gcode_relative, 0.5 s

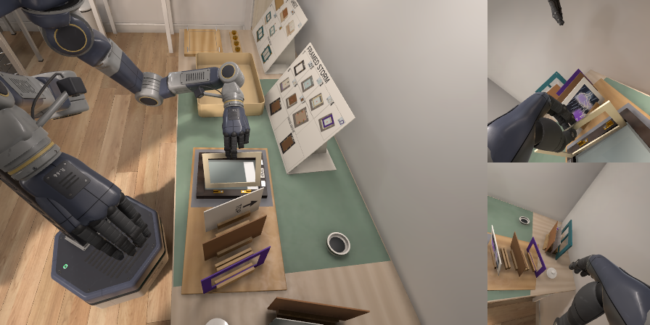R 485 -91 355, 0 0 -100, 100 0 0, 96, tips 15 -12 123, 21 106 124, 4 106 125, -13 107 122, -28 104 102. L 512 281 144, 27 -31 -91, -44 80 -41, 0, tips 15 -41 124, 24 -53 125, 6 -54 125, -10 -43 56, -22 -41 51. Base. Camera 732 -178 765, -22 57 -79, 89 45 8

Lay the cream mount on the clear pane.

T2 G91 G1 X-0.6 Y-0.9 Z-5.9 A-1.4 B2.3 C0.0 S0.4
T2 M100 (thumb) -1.1 0.3 0.1
T2 M100 (little) -0.4 -1.0 0.0
